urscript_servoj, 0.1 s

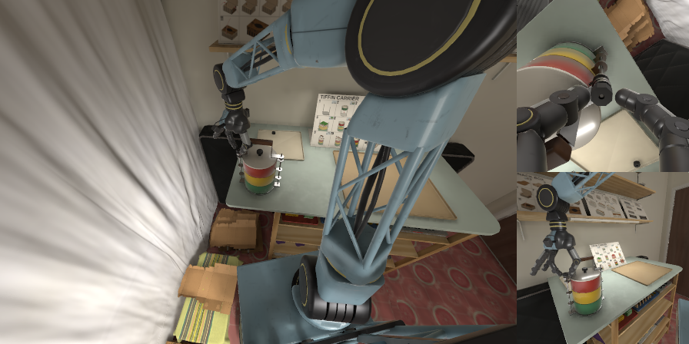R joints 15 12 38 108 -8 63 -9, 591 172 224, 1 0 -100, 82 57 1, 27, tips 0 -27 175, 30 121 161, 0 24 178, -30 114 166. Torso joints 472. Base. Camera 17 189 697, 66 -12 -74, -18 -98 0
servoj([0.2626, 0.2015, 0.6566, 1.8784, -0.1425, 1.0948, -0.1565])
rq_move(209)
set_thumb([0.000, -0.027, 0.175])
set_index([0.030, 0.121, 0.161])
set_middle([0.000, 0.024, 0.178])
set_ring([-0.030, 0.114, 0.166])
set_torso([0.472])
set_base([0.000, 0.000, 0.0000])

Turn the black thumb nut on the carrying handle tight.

servoj([0.2620, 0.2017, 0.6552, 1.8782, -0.1422, 1.0953, -0.1509])
rq_move(208)
set_thumb([0.000, -0.027, 0.176])
set_index([0.030, 0.123, 0.158])
set_middle([0.000, 0.025, 0.178])
set_ring([-0.030, 0.125, 0.157])
set_base([0.000, 0.000, -0.0004])
